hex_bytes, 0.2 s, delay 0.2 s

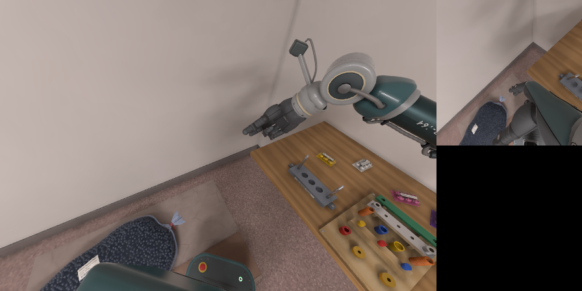R 85 283 305, -82 55 -16, 30 65 70, 96, tips 15 -12 123, 23 106 124, 6 106 125, -10 40 66, -21 39 59. Base. Head 13 49. Camera 573, -1 75 66, 100 2 0

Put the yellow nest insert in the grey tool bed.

8A16D4706AA8BEEB2E000800800800800800800800800800800800800800800800800800800800800
